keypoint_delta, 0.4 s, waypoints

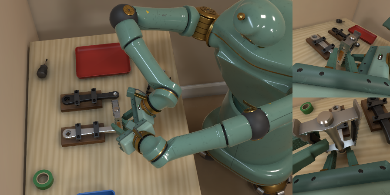R -112 1372 868, -71 69 -10, -14 0 99, 27. L -119 1315 834, -60 37 70, 76 -1 65, 21. Camera 2216, -2 81 58, 100 2 0

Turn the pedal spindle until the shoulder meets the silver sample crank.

R496499511511502482499501479 L508502507485500489495500491
